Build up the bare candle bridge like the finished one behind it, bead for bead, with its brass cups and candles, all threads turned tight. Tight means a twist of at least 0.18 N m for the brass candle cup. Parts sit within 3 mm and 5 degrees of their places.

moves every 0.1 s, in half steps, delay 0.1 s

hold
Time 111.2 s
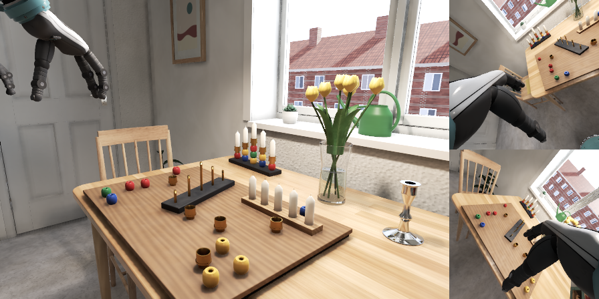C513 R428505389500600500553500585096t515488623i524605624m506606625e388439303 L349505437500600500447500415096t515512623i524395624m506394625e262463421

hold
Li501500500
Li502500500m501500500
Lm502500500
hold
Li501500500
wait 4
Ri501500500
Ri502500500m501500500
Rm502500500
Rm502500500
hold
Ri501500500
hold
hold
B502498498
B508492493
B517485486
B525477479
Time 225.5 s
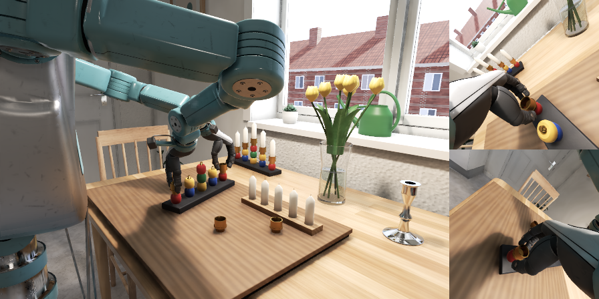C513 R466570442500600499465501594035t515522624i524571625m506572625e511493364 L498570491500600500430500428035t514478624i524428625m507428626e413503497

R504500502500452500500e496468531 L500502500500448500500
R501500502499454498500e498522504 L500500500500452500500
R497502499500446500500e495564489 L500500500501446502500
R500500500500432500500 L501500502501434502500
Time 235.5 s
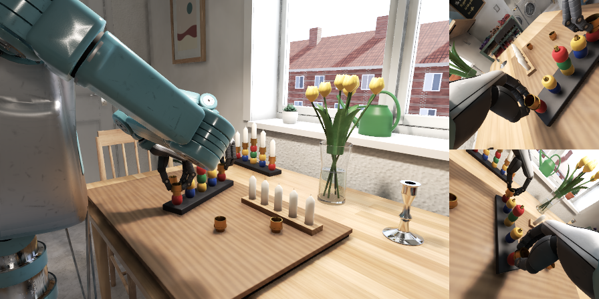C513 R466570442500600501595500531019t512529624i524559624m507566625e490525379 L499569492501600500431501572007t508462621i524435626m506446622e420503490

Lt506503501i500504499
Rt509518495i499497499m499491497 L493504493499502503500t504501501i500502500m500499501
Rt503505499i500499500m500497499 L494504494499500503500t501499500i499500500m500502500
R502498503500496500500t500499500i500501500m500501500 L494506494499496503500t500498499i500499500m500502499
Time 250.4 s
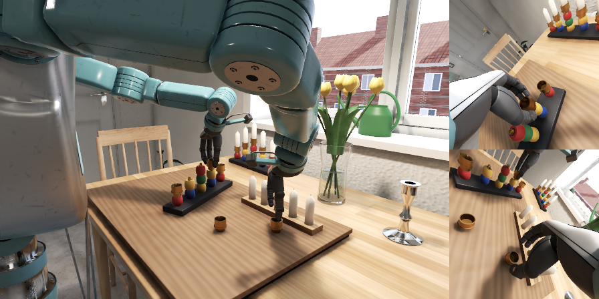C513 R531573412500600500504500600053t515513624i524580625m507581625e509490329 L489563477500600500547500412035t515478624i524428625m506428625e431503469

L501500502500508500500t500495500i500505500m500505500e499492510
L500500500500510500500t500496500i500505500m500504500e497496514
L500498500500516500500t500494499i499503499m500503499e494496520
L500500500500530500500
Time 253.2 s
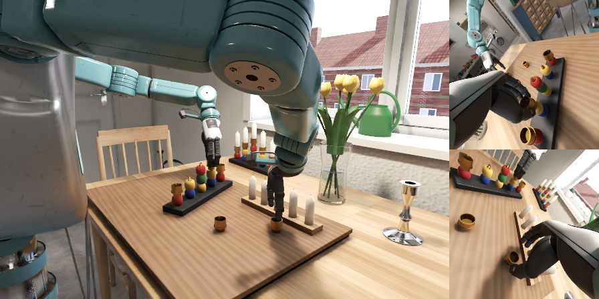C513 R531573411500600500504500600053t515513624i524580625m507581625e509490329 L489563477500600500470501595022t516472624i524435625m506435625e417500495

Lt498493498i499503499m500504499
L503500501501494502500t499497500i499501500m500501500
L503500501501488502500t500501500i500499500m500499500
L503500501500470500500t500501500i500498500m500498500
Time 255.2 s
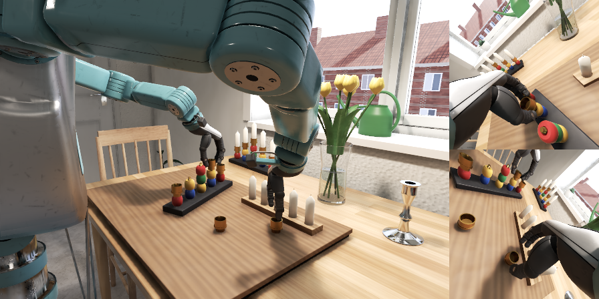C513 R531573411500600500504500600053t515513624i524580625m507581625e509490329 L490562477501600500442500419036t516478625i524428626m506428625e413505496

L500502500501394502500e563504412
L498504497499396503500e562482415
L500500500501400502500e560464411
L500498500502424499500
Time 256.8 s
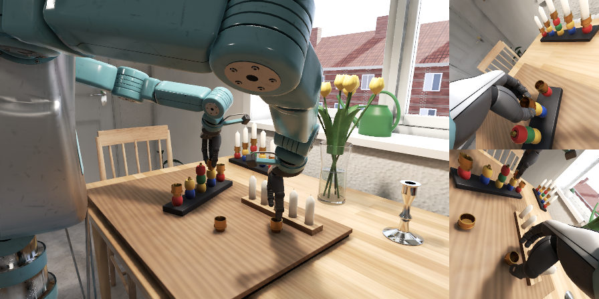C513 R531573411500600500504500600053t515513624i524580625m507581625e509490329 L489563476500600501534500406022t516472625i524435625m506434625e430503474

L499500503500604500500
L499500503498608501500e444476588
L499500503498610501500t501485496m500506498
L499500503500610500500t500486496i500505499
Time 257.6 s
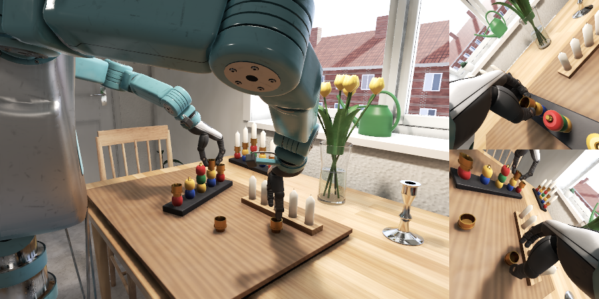C513 R531573411500600500504500600053t515513624i524580625m507581625e509490329 L489563476500600500409500459021t516472624i524436625m506435625e407494505

L499500503497588499500
L502500503499570498500t499490498
L502500503500558500500t499489498i499505499m500505499
L505500504500556500500t499488497
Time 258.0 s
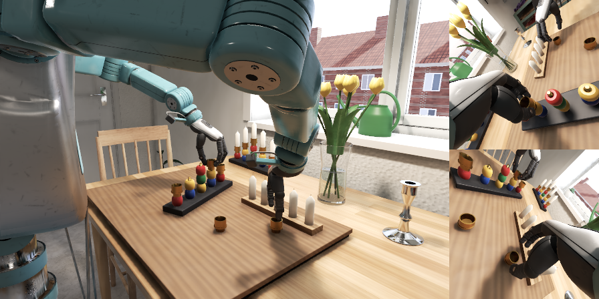C513 R531573411500600500504500600053t515513624i524580625m507581625e509490329 L489563476500600500403500522022t516472624i524435625m506434625e404486509

L505500504500562500500e498550492
L504500502500566500500t498489497i500504499m500504499e504572483
L504500502500570500500t498493498i500503499m500502499e518574468
L504500502500580500500t497494498i500502499m500501499
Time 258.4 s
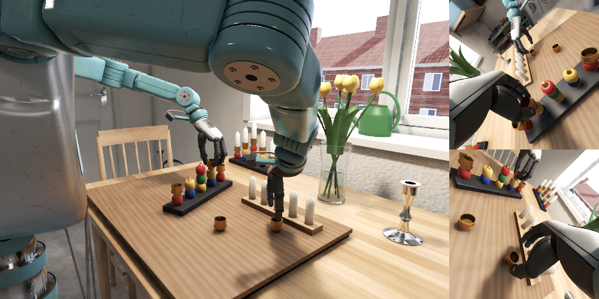C513 R531573411500600500504500600053t515513624i524580625m507581625e509490329 L489563476499600500418499557022t517472625i524435625m506435625e405495507

L504500502500590500500t497496499i500501500m500501500
L503500501497570499500t497495499i499502500
L502500499497532499500t497491498i499505499m500504499
L502500499500508500500t498489497i499506498
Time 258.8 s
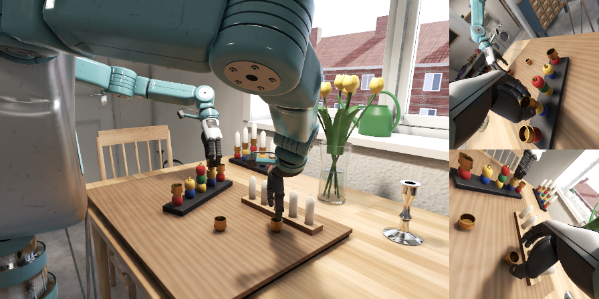C513 R531573411500600500504500600053t515513624i524580625m507581625e509490329 L489563477500600500462500593023t517472625i524434625m506434625e416501496

Lt498491498i499505499
Lt498493498i499504499m500503499
Lt499495499i499502500m500502500
L502500499500494500500t500499500i500501500m500501500
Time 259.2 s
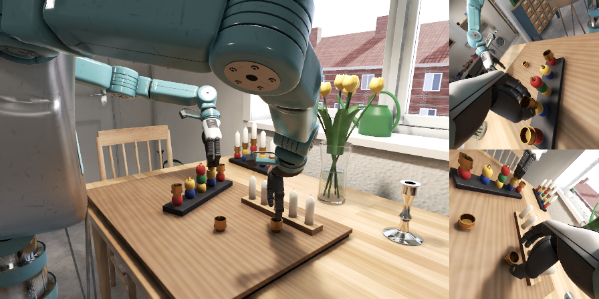C513 R531573412500600500504500600053t515513624i524580625m507581625e509490329 L489563477500600500470500595022t516472625i524435625m506434625e417501494

L503500501500486500500t500501500i500499500m500499500
L503500501500466500500t500501500i500499500m500498500
L501500502501446502500t500502500i500498500m500497500
L498500501500428500500t500502500i500497500m500497500
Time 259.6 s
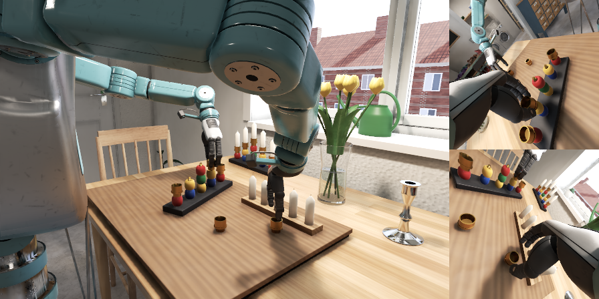C513 R531573411500600500504500600053t515513624i524580625m507581625e509490329 L490563477500600500458500591025t516474625i524433626m506434625e413501498

L500500500500418500500t500505500i500495500m500495500e445482548
L499500498499418498500m500497500
L499500498499422498500m500498500
L498500497497426499500t499501500e482490513
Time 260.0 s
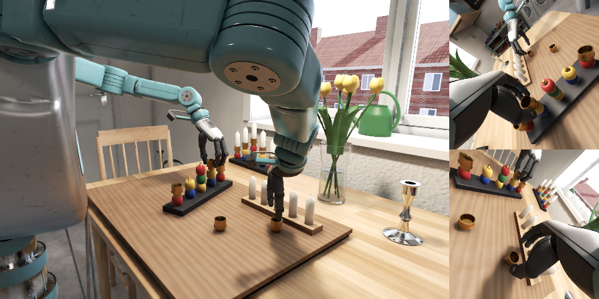C513 R531573412500600500504500600053t515513624i524580625m507581625e509490329 L489563477500600501417499556034t516478625i524429626m506429625e403498507

L501498497498426501500
L502500499500422500500
L503500501499416498500
L503498501499406498500
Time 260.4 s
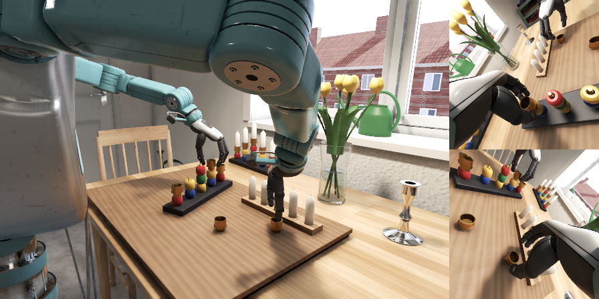C513 R531573411500600500504500600053t515513624i524580625m507581625e509490329 L489563476499600500400499505035t515479625i524428626m506429625e401498508

L503498501502398499500
L503498501502394499500e553528449
L501500502500394500500
L501500502500394500500
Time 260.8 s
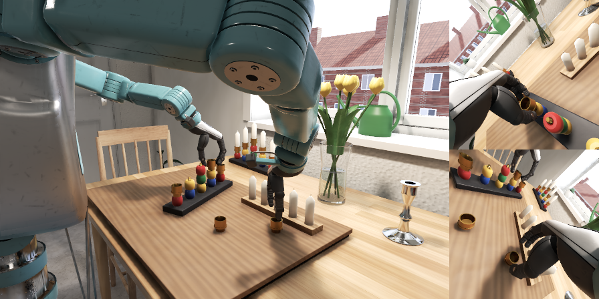C513 R531573411500600500504500600053t515513624i524580625m507581625e509490329 L489563477500600499421500438035t515479625i524428626m506429625e408505501

L500502500501394502500e566516420
L499502498501392502500
L498502497501394502500e566490412
L498502497501398502500e565464415
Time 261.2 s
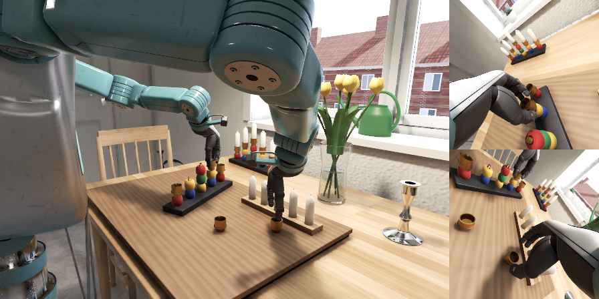C513 R531573411500600500504500600053t515513624i524580625m507581625e509490329 L490562477501600500486500401035t515479625i524428626m506429625e421509485

L500498500501410502500e558450419
L500498500500442500500
L500498500
hold
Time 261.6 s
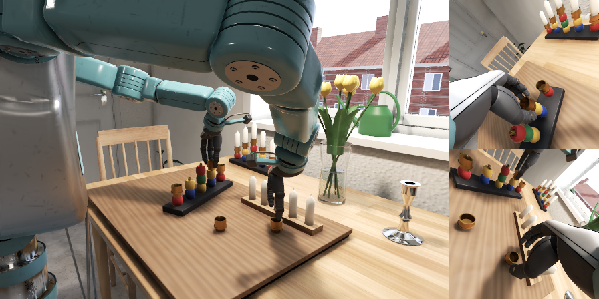C513 R531573411500600500504500600053t515513624i524580625m507581625e509490329 L489563477500600500544500410035t515479625i524428626m506429625e431502470

hold
hold
L500500500500502500500t500493500i500507500m500505500
L500500500500504500500
L500500500500508500500i500507500m500505500
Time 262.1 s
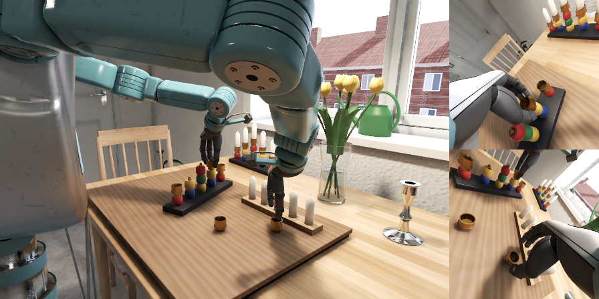C513 R531573411500600500504500600053t515513624i524580625m507581625e509490329 L489562477500600500547500412033t515478625i524429626m506429625e432502469

L500500500500510500500t500495499i499503499m500502499
L501500502500516500500t501490497i499505498m500504498
L501500502500530500500t501488496i499505498m500504498
L501500502500560500500t501488497m500504499e472496562
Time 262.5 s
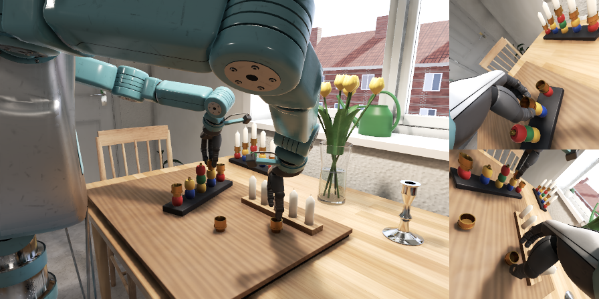C513 R531573411500600500504500600053t515513624i524580625m507581625e509490329 L489563476500600500540500408023t515472625i524435625m506434625e430502472

L501500502500590500500t501484495i499507498m500506498
L499500503500606500500t501482495i499508498m500508498
L499500503500610500500e443476591
L499498503500610500500i499507498m500507498
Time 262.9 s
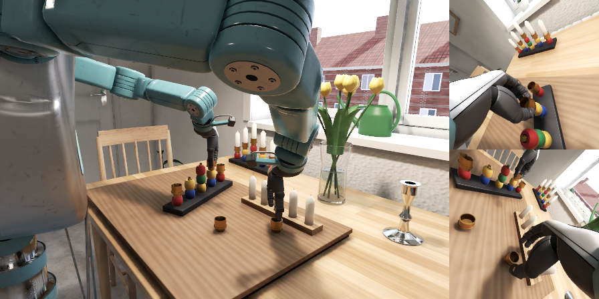C513 R531573411500600500504500600053t515513624i524580625m507581625e509490329 L489563476500600500484500401021t515472624i524436625m506434625e423501487

L499500503500610500500t501484496i499505499m500505498e437472574
L501500502500608500500t500486496i499504499m500504498
L501500502500608500500t500488497i500503499m500503499e444468553
L500500504498608501500t499490497i500503499m500503499
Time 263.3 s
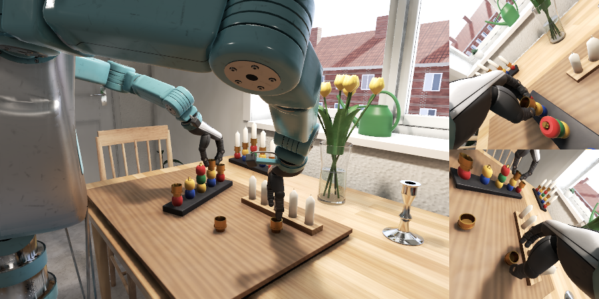C513 R531573411500600500504500600053t515513624i524580625m507581625e509490329 L489563476500600500424500435021t516472624i524436625m506435625e410496502

L499500503498606501500t499491498m500502499e473454528
L501500502497588499500m500503499
L502500503499568498500t499490497i499504499m500504499
L502500503499560498500t500488497i499505499m500505499
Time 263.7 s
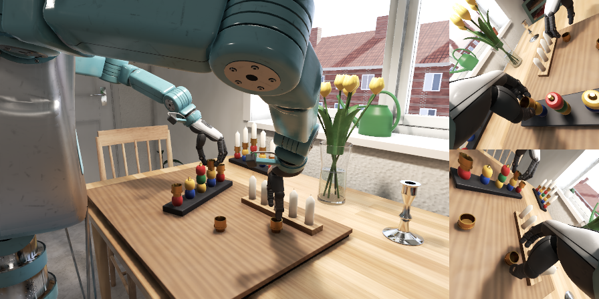C513 R531573412500600500504500600053t515513624i524580625m507581625e509490329 L489563476499600500401499511022t515471624i524435625m506434625e404487508

L504498502500558500500
L504498502500562500500m500505498e502548492
L506500501500566500500t499488497e503570482
L504498502499570498500t498490497i499504499m500504499e519570470
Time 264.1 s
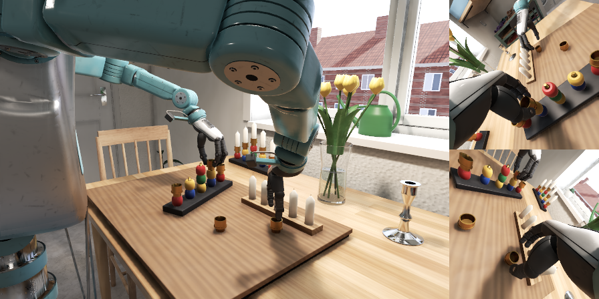C513 R531573411500600500504500600053t515513624i524580625m507581625e509490329 L489563477499600500415499552022t516471624i524435625m506434625e405490508

L504500502500580500500m500503499
L504500502500590500500t497491498
L503498501499568498500
L502498499497532499500
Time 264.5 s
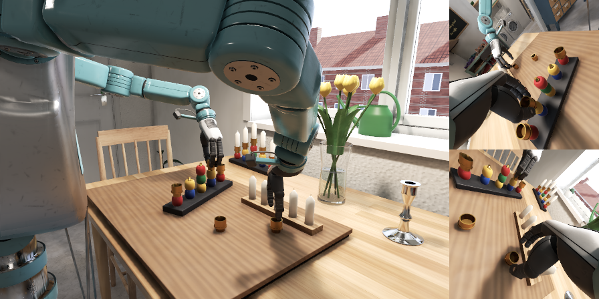C513 R531573411500600500504500600053t515513624i524580625m507581625e509490329 L489563477500600500456499590022t517471624i524435625m507434625e413500499

hold
hold
hold
L504498500503496501500t499495498i500502499m500502499
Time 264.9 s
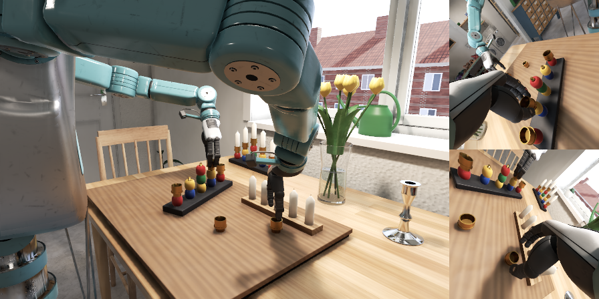C513 R531573412500600500504500600053t515513624i524580625m507581625e509490329 L489563477500600499469501595022t515471624i524435625m507434625e417501495

L504500500502488499500t500499500i500501500m500501500
L503500501500470500500t500501500i500499500m500499500
L503500501500450500500t500501500i500498500m500498500
L501500502500432500500t500501500i500498500m500497500
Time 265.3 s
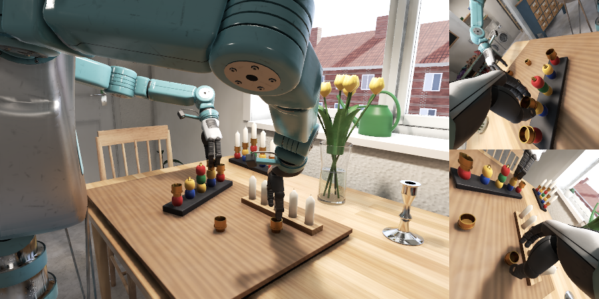C513 R531573411500600500504500600053t515513624i524580625m507581625e509490329 L489563477500600500460500592024t516473625i524434626m507434625e414501497

L500500500500422500500t500502500i500498500m500497500
L499498498500420500500t500505500i499495500m500495500
L499498498499422498500m500497500
L499500498497426499500
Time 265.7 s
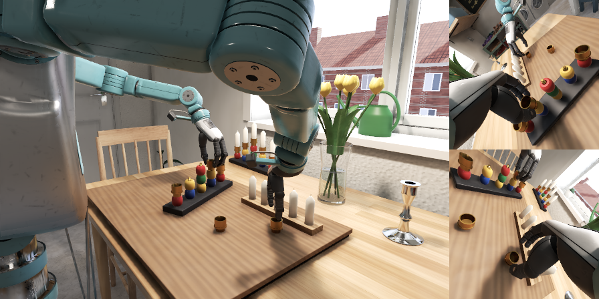C513 R531573412500600500504500600053t515513624i524580625m507581625e509490329 L489563477499600501419499559030t516475625i524431626m507430625e404499506

L499500498497426499500t500501500i500499500e490500506
L502500499498422501500
L503500501500420500500
L503498501502410499500
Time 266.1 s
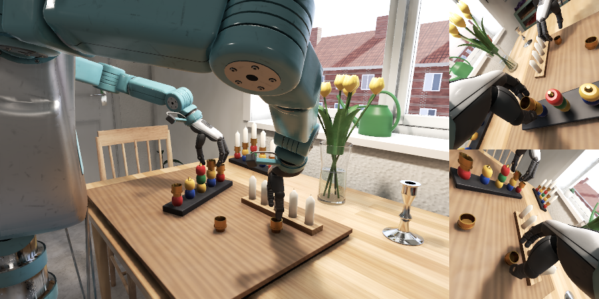C513 R531573411500600500504500600053t515513624i524580625m507581625e509490329 L489563476499600500400499509035t515478625i524428625m507428625e401498508

L501498502501400497500
L503498501501394497500e549530453
L503500501500394500500
L500500500501394502500
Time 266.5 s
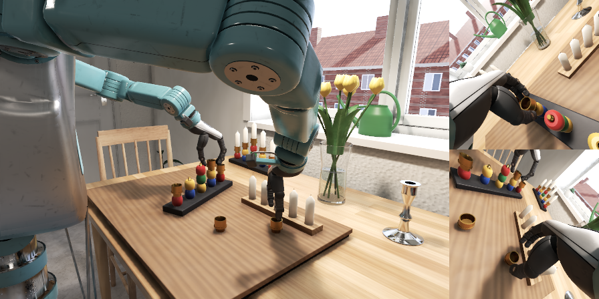C513 R531573412500600500504500600053t515513624i524580625m507581625e509490329 L489563477500600499418500443035t515478625i524428625m507428625e407504502

L500502500501392502500e565518422
L500502500501392502500
L499502498501394502500e563498412
L496502498501398502500e562472415
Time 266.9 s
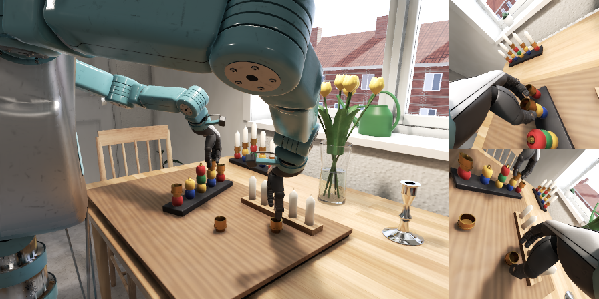C513 R531573412500600500504500600053t515513624i524580625m507581625e509490329 L490562477501600500481500402035t515478625i524428625m507428625e420509486

L499500498501402502500e561452416
L500498500500432500500
L500498500502470499500
hold
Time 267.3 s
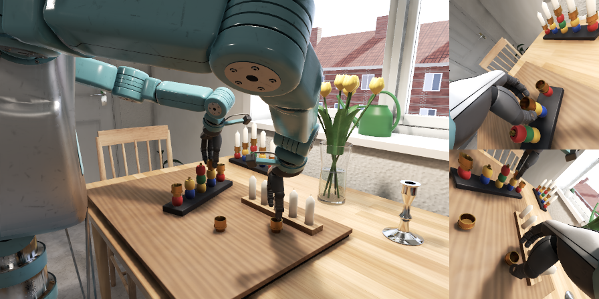C513 R531573411500600500504500600053t515513624i524580625m507581625e509490329 L489563476500600500545500410035t515478625i524428625m507428625e431502470

L500500500500500500500
hold
hold
L500500500500502500500t500495500i500504500m500503500
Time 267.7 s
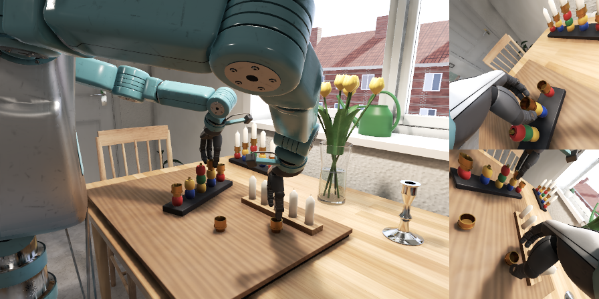C513 R531573412500600500504500600053t515513624i524580625m507581625e509490329 L489563477500600500547500412035t515478625i524428625m507428625e432502469

L500500500500504500500t500494500i500505500m500504500
L501500502500506500500t500494500i500505500m500504500
L499500503500510500500t500496500i500505500m500504500
L498500501500518500500t500496499i500502500m500501500e492496521
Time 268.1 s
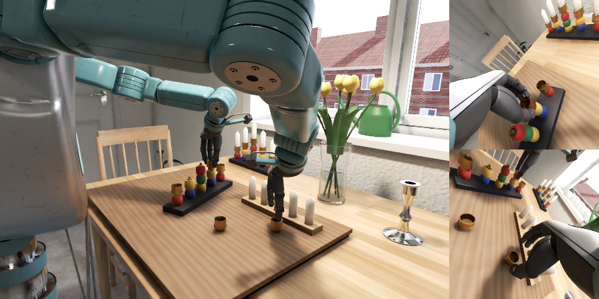C513 R531573411500600500504500600053t515513624i524580625m507581625e509490329 L490563476500600500545500411027t515474625i524432626m507432625e431502470

L498500501500530500500t501486496i499506498m499505498
L501500502500560500500t502477492i499509496m499509496
L501500502500590500500i499509497
L499500503500606500500t501478493i499510498m500510497e450482594
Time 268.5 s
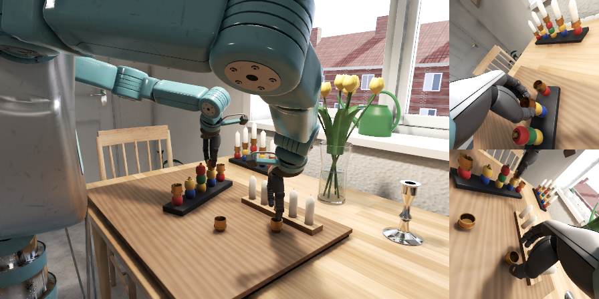C513 R531573411500600500504500600053t515513624i524580625m507581625e509490329 L490563476500600500521500402021t516471624i523435625m506434624e428502477

L499500503500608500500t501476492i499510497m500511496
L500500504500608500500t500477492
L500500504500610500500t500479493i499508498m500509497e436470575
L500500504500610500500t500482495i499505499m500507498
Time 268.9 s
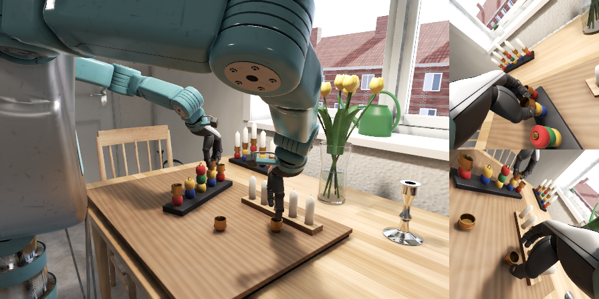C513 R531573411500600500504500600053t515513624i524580625m507581625e509490329 L489563476500600500447500415020t516471624i524437625m506435624e417498496

L500500504498610501500t499484495m500506498
L500500504498608501500t499487496i499504498m500505498e453468543
L499502503500604500500t498490497i499503499m500503499e476452526
L502500503499588498500t498491498
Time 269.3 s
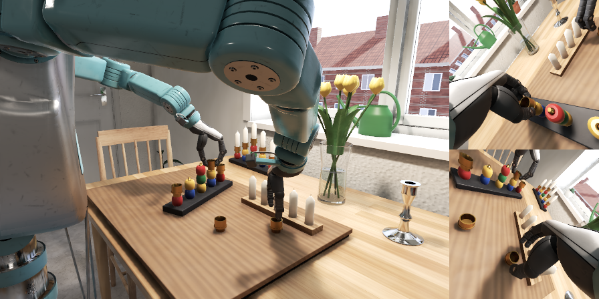C513 R531573411500600500504500600053t515513624i524580625m507581625e509490329 L489563476499600500402499478021t516471624i524436625m506434625e405492507

L502500503499570498500t498489497i499505499m500505498
L503500505500558500500t499485495i499507498m500507497
L505500504500558500500
L505498504500562500500t499484495e496552493
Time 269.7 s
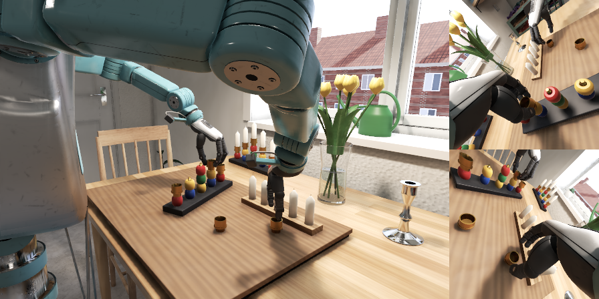C513 R531573411500600500504500600053t515513624i524580625m507581625e509490329 L489563476499600500405499532021t516471624i524435625m506434625e405485508

L505498504499566498500t499482495i499508498m500508498e502574485
L505498504499570498500t499480494i499509498m500509497e517572471
L505498504500580500500
L504500502500590500500t498482495i499508498m500508497
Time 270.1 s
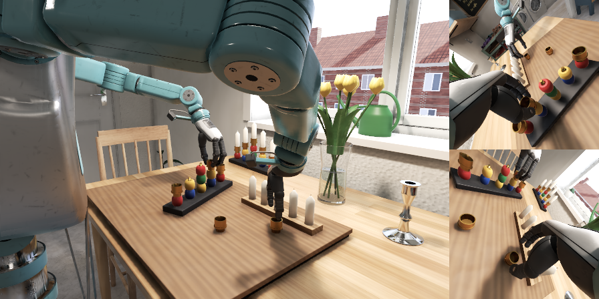C513 R531573412500600500504500600053t515513624i524580625m507581625e509490329 L489563477499600500425500567021t516471624i524436625m506434625e406498505

L504500500499570498500t498485496i499507498m500507498
L504498500499532498500t497488496i499506498m500506498
Lt497490497i499504498m500505498
Lt497492498i499503499m500504499
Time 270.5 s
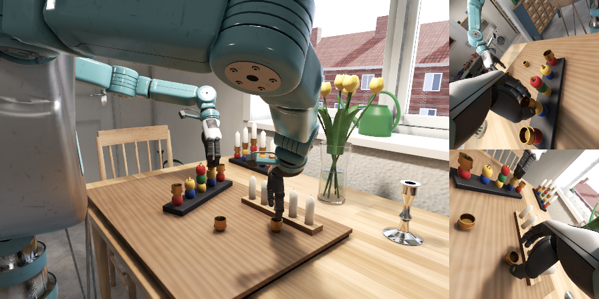C513 R531573412500600500504500600053t515513624i524580625m507581625e509490329 L489563477500600500469500595021t516471624i524436625m506434625e416501495

Li499504499m500504498
Lt498494499i499503500m500503499
L504500500500496500500t500498500i500501500m500501500
L504500500500486500500t500501500i500499500m500499500
L503500501500466500500m500498500
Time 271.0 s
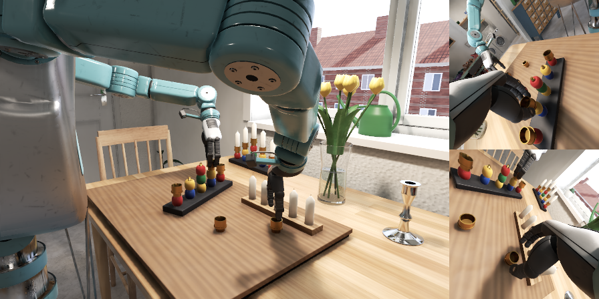C513 R531573411500600500504500600053t515513624i524580625m507581625e509490329 L489563477500600500468500595023t516472625i524435625m507434625e416501495

L503500501500448500500t499501499i500498499m500497500
L500500500500430500500t500502499i500498499m500497500
L500500500502420499500t500505500i500495500m500496500
L499498498499420498500t500505500
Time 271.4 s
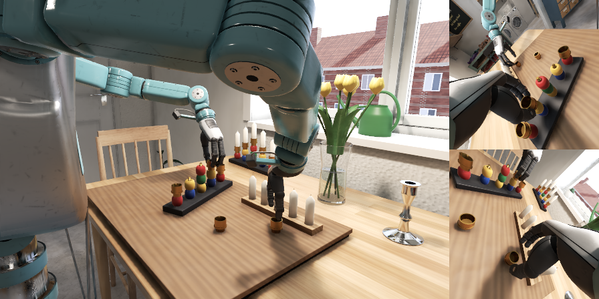C513 R531573412500600500504500600053t515513624i524580625m507581625e509490329 L490563477499600500443499583027t515474624i525433625m507431625e408501503

L499498498497424499500
L499500498497426499500t500501500i499499500
L501500497499424498500
L502500499500422500500
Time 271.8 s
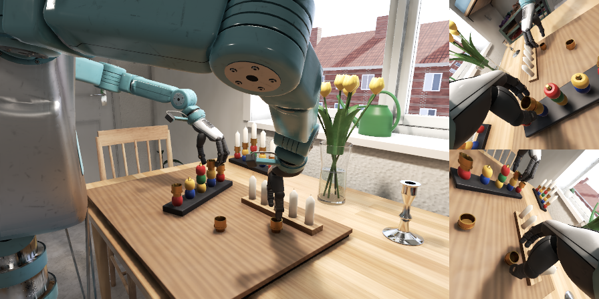C513 R531573411500600500504500600053t515513624i524580625m507581625e509490329 L489563477499600500408499539035t515479624i525428625m507428625e401496509

L501500502500418500500
L503498501499408498500
L503498501501398497500
L503500501502394499500
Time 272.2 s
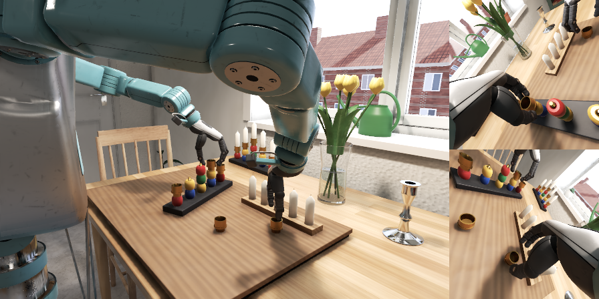C513 R531573411500600500504500600053t515513624i524580625m507581625e509490329 L489563477499600500401499483035t515478624i524428625m507428625e403501506

L501500502500394500500e560526437
L500500500500394500500
L500500500501392502500
L499502498501392502500e566512412
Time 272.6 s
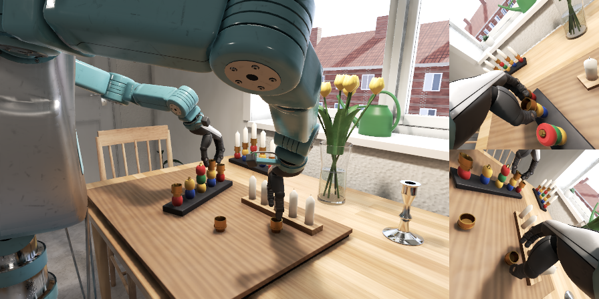C513 R531573411500600500504500600053t515513624i524580625m507581625e509490329 L490562477501600499448500415035t516478624i524428625m507428625e414507494

L499502498501394502500e564492414
L499502498501400502500e564468416
L499500498501408502500e559454417
L500498500500438500500
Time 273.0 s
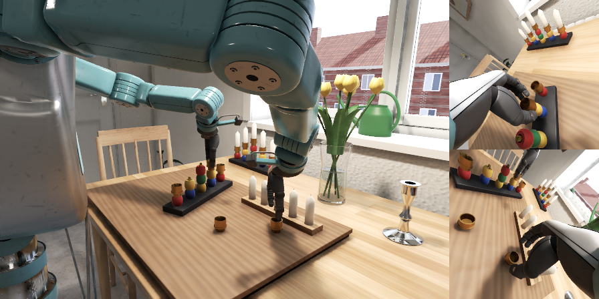C513 R531573412500600500504500600053t515513624i524580625m507581625e509490329 L489563477500600500521500402035t516478624i524428625m507428625e427506477

hold
L498500501500496500500
L500500500
hold
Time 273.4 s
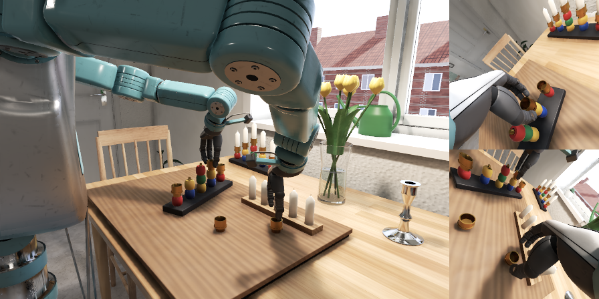C513 R531573411500600500504500600053t515513624i524580625m507581625e509490329 L489563477500600500547500412035t516478624i524428625m507428625e432502469

hold
L500500500500502500500t500495500i500504500m500505500
L500500500500504500500
L500500500500506500500
